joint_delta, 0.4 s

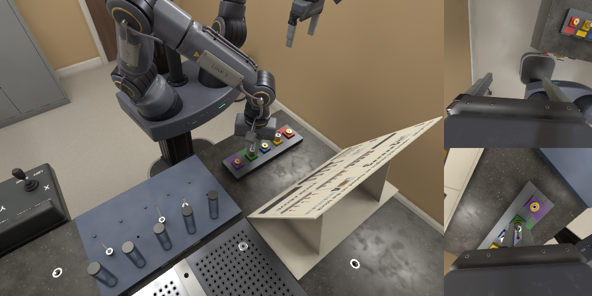R joints -18 39 6 99 -27 55 94, 450 -61 63, -1 0 -100, -80 -60 1, 14. L joints -13 -10 -11 109 -22 82 5, 311 301 239, 0 0 -100, 0 -100 0, 110. Torso joints 496. Base. Camera 762 -464 664, -48 43 -77, 67 74 0

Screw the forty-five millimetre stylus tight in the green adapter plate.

R412498382501583478948486 L499499501497500504500500 T498 B500500500
